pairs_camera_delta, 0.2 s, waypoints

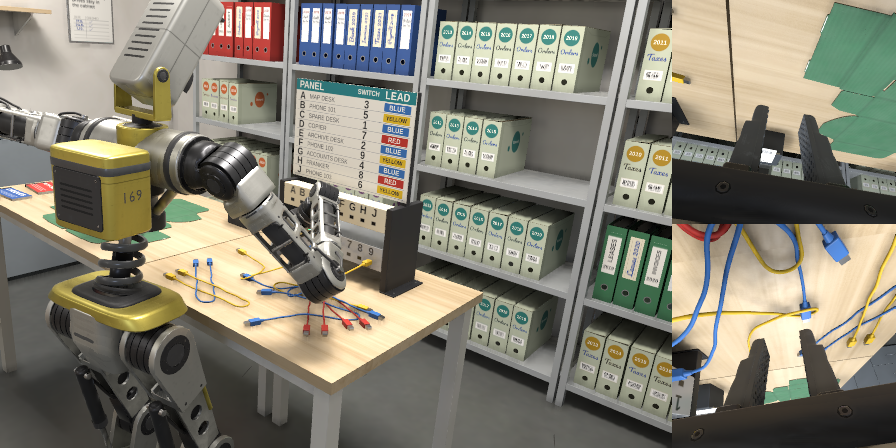R -140 65 1555, -53 65 54, -55 22 -81, 29. L -575 -99 1736, 27 73 63, -76 -24 60, 29. Base. Camera 647, 7 -95 -30

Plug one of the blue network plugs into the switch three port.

R: position x=-2 y=+35 z=-54 rotation rx=+1.7 ry=-32.8 rz=-10.3 | L: position x=+1 y=+0 z=+0
